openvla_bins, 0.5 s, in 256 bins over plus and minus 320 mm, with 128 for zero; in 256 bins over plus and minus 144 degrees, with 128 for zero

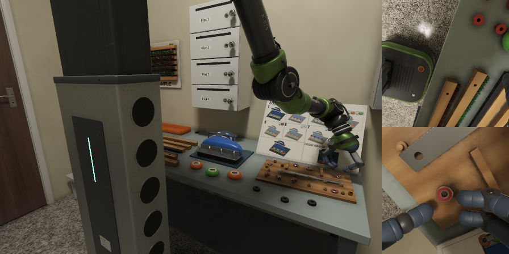R 574 166 801, 2 97 26, -50 -21 84, 23, tips 0 -21 129, 12 19 131, -12 20 131. L -417 -14 1095, 3 96 26, 36 -25 90, 126, tips 0 75 145, 12 -74 147, -12 -74 147. Base. Camera 426, -3 -97 -26

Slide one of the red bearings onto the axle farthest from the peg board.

128 137 130 128 129 128 47 128 128 128 128 128 128 128 128 128 128 128 128 128 128 128 255 128 128 128 128 128 128 128 128 128 128 128 128
